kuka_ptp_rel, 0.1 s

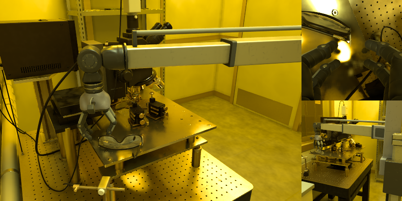R joints -70 285 297 0 -90 4, 417 996 1020, 0 0 -100, 41 91 0, 42, tips 18 -29 147, 18 29 147, -18 29 146, -18 -29 147. Torso joints 936. Camera -242 1179 1406, 80 -46 -38, -51 -86 -1

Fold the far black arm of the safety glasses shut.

PTP_REL {A1 -0.26, A2 -0.4, A3 -0.4, A4 0.00, A5 0.00, A6 0.26}
GRIP(42.6)
